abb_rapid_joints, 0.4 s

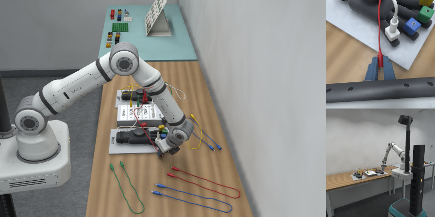R joints 8 53 98 34 57 -152, 551 39 19, -27 51 -82, 88 47 0, 11. Torso joints 503. Base. Camera 247 -1302 1051, 19 84 -51, 98 -22 1
MoveAbsJ [7.7,52.7,97.8,34.0,56.8,-151.6], vmax, fine, tool0;
g_MoveTo 10.7;
Set_torso [502.7];
Set_base [0.0,0.0,0.0];

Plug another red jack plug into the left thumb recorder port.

MoveAbsJ [10.8,47.9,107.3,39.3,51.6,-152.8], vmax, fine, tool0;
g_MoveTo 0.3;
